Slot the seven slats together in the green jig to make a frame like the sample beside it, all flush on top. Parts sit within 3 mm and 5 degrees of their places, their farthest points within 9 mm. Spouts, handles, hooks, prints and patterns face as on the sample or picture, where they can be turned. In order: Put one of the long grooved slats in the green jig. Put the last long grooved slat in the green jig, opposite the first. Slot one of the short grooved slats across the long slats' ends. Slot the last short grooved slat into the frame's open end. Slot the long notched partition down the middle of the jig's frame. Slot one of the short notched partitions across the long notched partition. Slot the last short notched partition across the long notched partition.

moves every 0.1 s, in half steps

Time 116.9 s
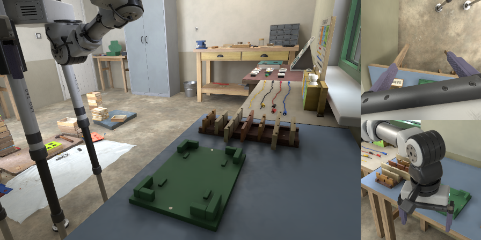C520 R406517366500600499504501600110e462473435

hold
B504501500
B515502500
B529503500
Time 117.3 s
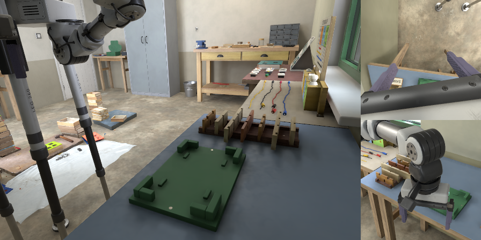C520 R409517366500600499505501600110e465473435

B543505500
B553507500
B559508500
B561507500
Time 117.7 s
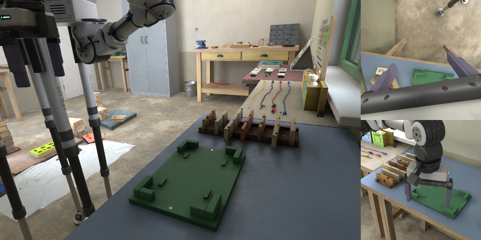C520 R433517368500600499504501600110e486473437

B559507500
B553506500
B544506500
B532504501
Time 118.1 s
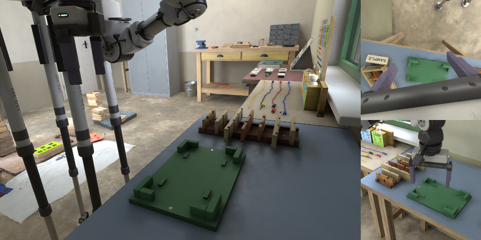C520 R455517370500600499504501600110e509473439

B517502500
hold
hold
hold
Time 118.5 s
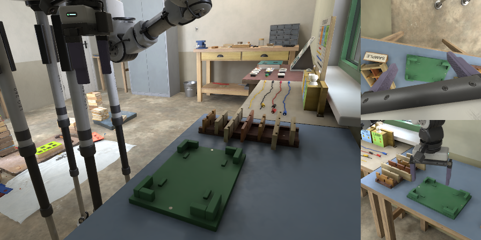C520 R457517370500600499505501600110e513474439

hold
hold
hold
hold
R516500511500494500460
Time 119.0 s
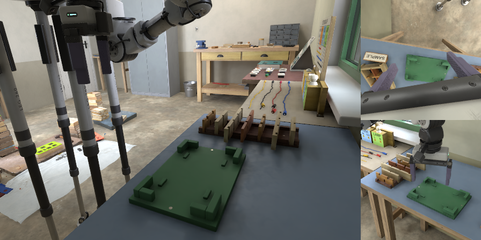C520 R457517370500600499504501600110e513473439

R532500523500488500460
R561500543500478500460
R583502560500468500460
R598508569500462500460
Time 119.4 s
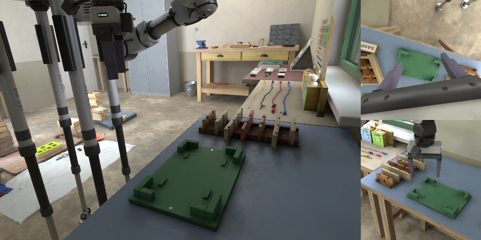C520 R469517378500600499489501599079e520473451

R601516571500460500460
R604532572503460501466
R605546574503460501500
R604560572502460499500
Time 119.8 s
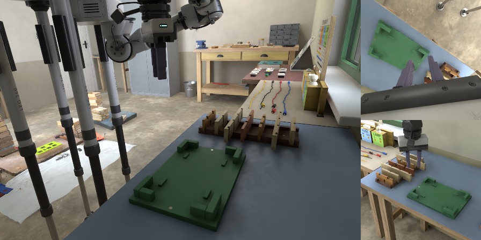C520 R491523394500600499460500592032e528477475

R602570573500460500500
R602574573500460500500
R604574572502460499500
R603574571502460499500
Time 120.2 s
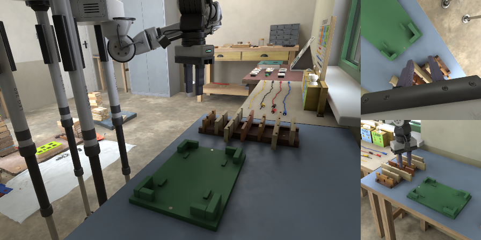C520 R513539409500600500435500576032e530486498

R602574573500462500500
R602574573499462498500
R600572570501462497500
R585564559502466499500
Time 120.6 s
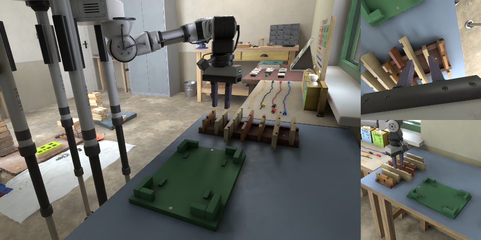C520 R535555425500600500416500555032e527494514

R566554545500474500500
R538538527499486498500
R516522511
R503510501500498500500
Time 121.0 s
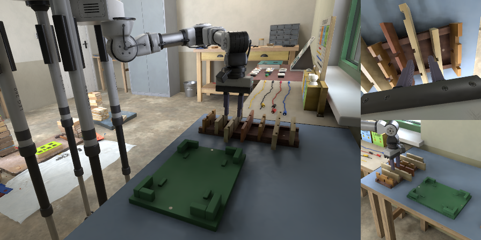C520 R544563431500600500410500544032e526498519

R499502498
hold
hold
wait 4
R505510502
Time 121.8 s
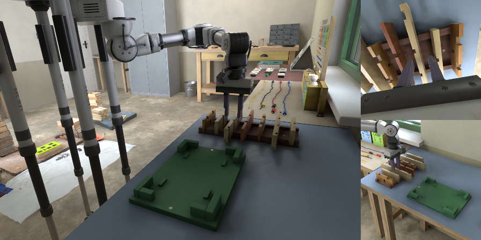C520 R544564431500600500410500543032e526498519

R510522507
R510534507499500498500
R506538504
R503532501
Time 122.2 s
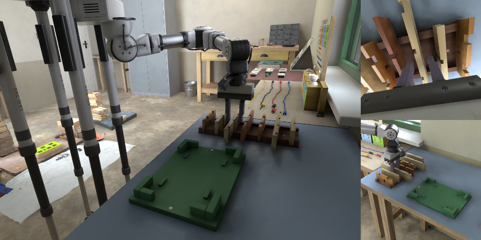C520 R546570432500600499410501543032e526501520

R500522500
hold
R499504498
hold
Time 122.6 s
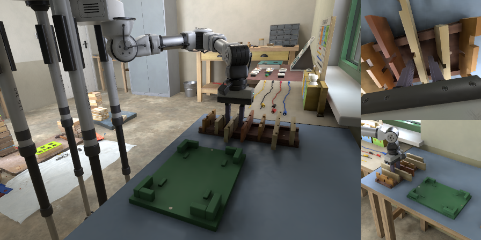C520 R546573432501600499410501543032e526503520

R500500500500500500468
hold
hold
hold
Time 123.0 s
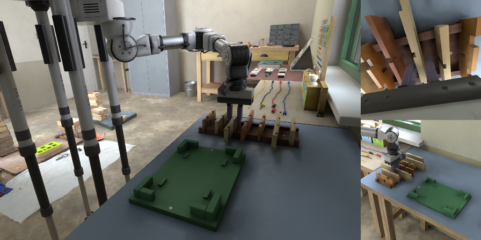C520 R546573432501600499410501543013e526503520

hold
hold
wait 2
R500486500
R500466500
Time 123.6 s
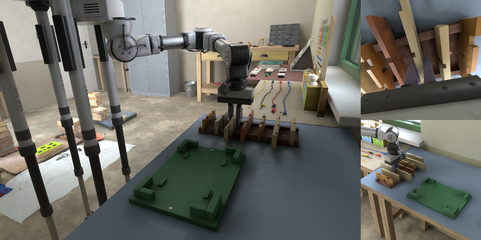C520 R546572432501600499410501543011e526502520

R500442500e497478503
R499430498
R491440489
R478460475
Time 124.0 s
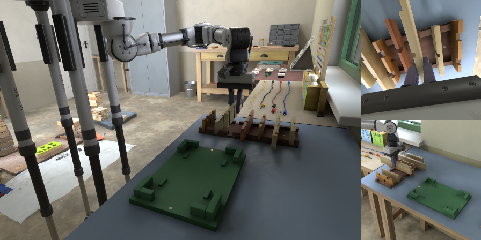C520 R545559431501600499410501543011e526497520

R459480450
R440494432
R429500418
R425500413
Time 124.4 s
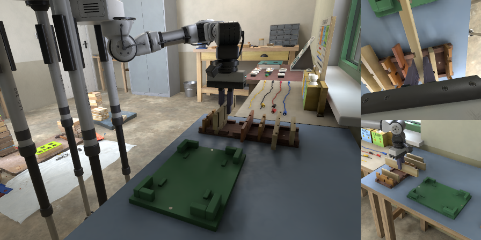C520 R534557418501600499410501543011e529494508

R422500412
R422500412
R422500412
R422500412
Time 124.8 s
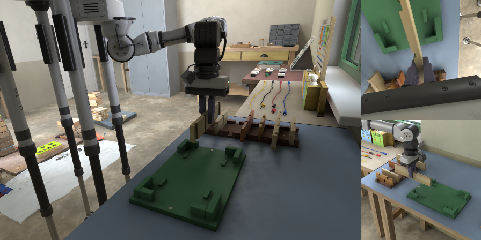C520 R517557399501600500410501543011e532493488

R422500412500500500500
R425500413
R426506417
R431514423
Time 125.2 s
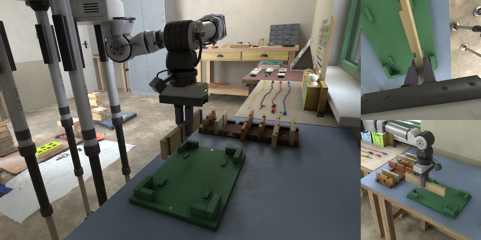C520 R501557380500600500410500543011e530493465

R448526442
R469532463
R486526482
R496518495
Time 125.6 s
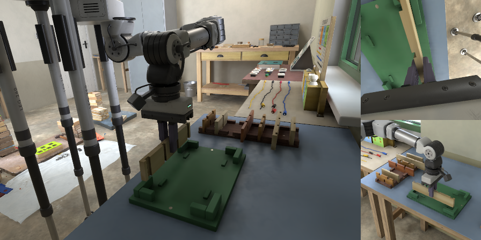C520 R493563371500600500410500543011e527496454

hold
hold
hold
R500502500
R503506501
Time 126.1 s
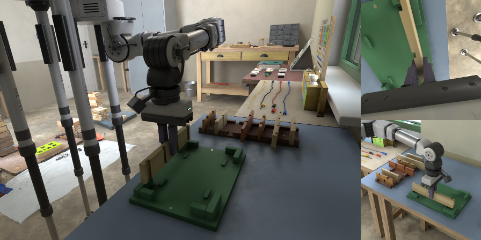C520 R493564371500600499410501543011e527497454

R503510503
R503510503
R501512502
R500512500
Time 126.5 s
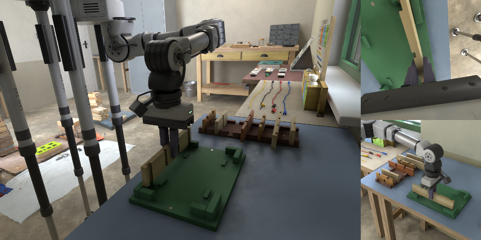C520 R493567372500600499410501543011e528498455

R500512500
R500510500
R500510500
R500512500
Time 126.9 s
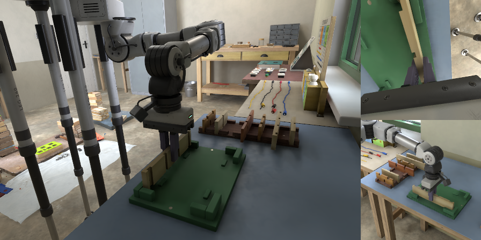C520 R493569372500600499410501543011e528499454

R500512500
R500510500
R498510501
R498508501
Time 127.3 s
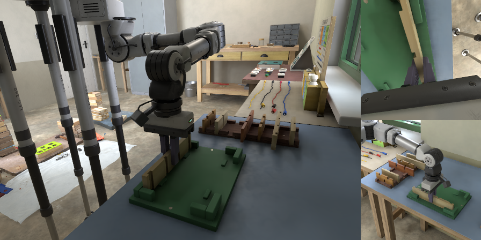C520 R493571372500600499410501543011e528500454

R498506501
hold
R498506501
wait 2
R500504500500500500521
R500502500
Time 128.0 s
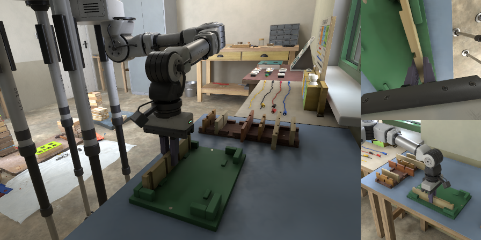C520 R493572372500600499410501543013e528501454

hold
R500500500
hold
hold
hold
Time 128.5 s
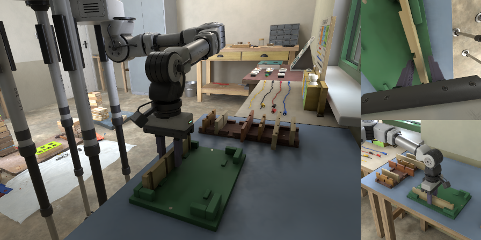C520 R493572372500600499410501543032e528501454

R500484500
R500464500
R503442501
R511432506e501474513
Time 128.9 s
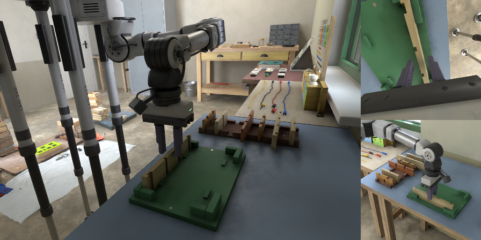C520 R494563372500600499410501543032e528497455

R534446518
R559470531
R585488544
R600498554
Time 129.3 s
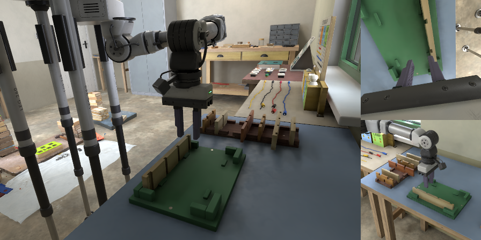C520 R508557379500600499410501543032e530494465

R607502560
R607502560
R608500557
R608500557
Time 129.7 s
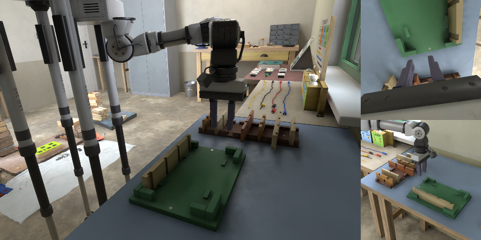C520 R531557392500600499410501543032e532495481

R608500557
R606502558
R606502558
R609502559502500499500
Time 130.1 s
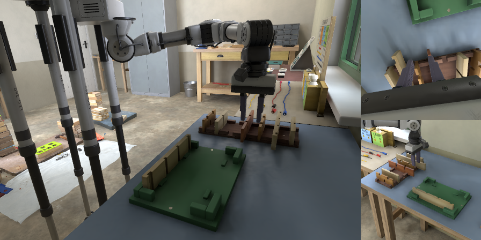C520 R554557405500600499410501543032e532496492

R608500557
R603502555
R586510547500500500500
R566518536
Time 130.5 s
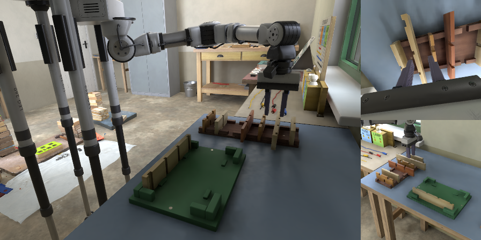C520 R574559416500600499410500543032e532498496

R537520519
R514516507
R503510501
hold
